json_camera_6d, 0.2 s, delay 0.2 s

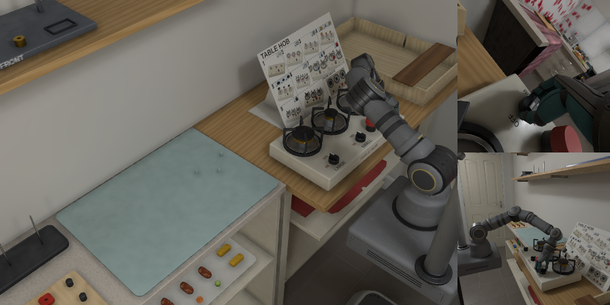R 544 -122 1744, 5 73 68, 84 34 -43, 24, tips 13 17 104, 17 55 105, 3 53 104. Base. Camera 1159, -3 -75 -66
{"arm": {"position": [0.544, -0.122, 1.744], "rotation": [0.548, -0.589, 0.594, 0.835, 0.342, -0.431], "gripper": 0.024, "thumb": [0.013, 0.017, 0.104], "index": [0.017, 0.055, 0.105], "middle": [0.003, 0.053, 0.104]}, "base": [0.000, 0.000, 0.000]}

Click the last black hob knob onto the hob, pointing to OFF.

{"arm": {"position": [0.544, -0.126, 1.740], "rotation": [0.548, -0.583, 0.599, 0.835, 0.339, -0.434], "gripper": 0.009, "thumb": [0.016, 0.049, 0.094], "index": [0.017, 0.035, 0.098], "middle": [0.004, 0.046, 0.101]}, "base": [0.000, 0.000, 0.000]}
